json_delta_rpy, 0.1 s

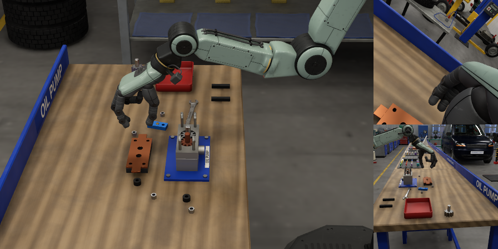R 690 111 945, 1 0 -100, 100 1 1, 42, tips 19 25 149, 30 86 150, 8 87 150, -13 48 80. Base. Camera 471 1494 1859, 5 -83 -56, -100 -5 -2

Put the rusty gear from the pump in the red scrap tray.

{"arm": {"position": {"x": -17.6, "y": 2.4, "z": 6.9}, "grip": 0.21, "thumb": {"thumb_x": -0.2, "thumb_y": 3.4, "thumb_z": 0.0}, "middle": {"middle_x": -0.1, "middle_y": -1.6, "middle_z": 0.0}}}
